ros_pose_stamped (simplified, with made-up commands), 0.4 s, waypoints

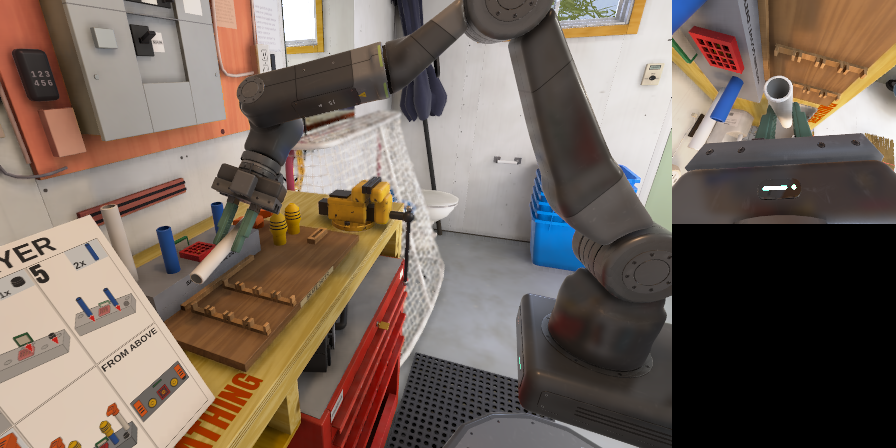R 628 236 124, 13 60 -79, -94 -17 -29, 21. Base. Camera 244 637 376, 39 -83 -39, -91 -41 -3
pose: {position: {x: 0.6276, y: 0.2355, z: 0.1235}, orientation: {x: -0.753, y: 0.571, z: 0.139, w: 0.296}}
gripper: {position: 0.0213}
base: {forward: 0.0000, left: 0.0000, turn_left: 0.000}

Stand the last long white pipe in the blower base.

pose: {position: {x: 0.6690, y: 0.1980, z: 0.1833}, orientation: {x: -0.847, y: 0.464, z: -0.031, w: 0.258}}
gripper: {position: 0.0003}
base: {forward: 0.0000, left: -0.0001, turn_left: 0.000}
